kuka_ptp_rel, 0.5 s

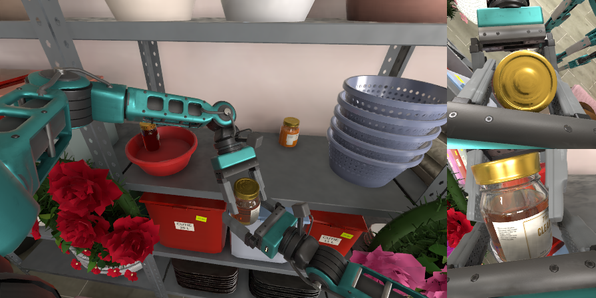R joints 53 15 -94 84 -130 -16 5, 424 181 956, 23 97 -1, 97 -23 0, 94. L joints 92 51 -108 93 -49 70 -91, 418 165 989, -31 -55 -78, -87 49 0, 69. Torso joints 262. Camera 116 46 1355, 71 43 -56, 52 -85 0

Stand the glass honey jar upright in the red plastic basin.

R: PTP_REL {A1 0.49, A2 11.97, A3 -2.16, A4 10.45, A5 -0.26, A6 -2.46, A7 -0.46}
L: PTP_REL {A1 2.86, A2 8.53, A3 0.30, A4 4.64, A5 -0.73, A6 -4.76, A7 10.20}
L: GRIP(59.3)
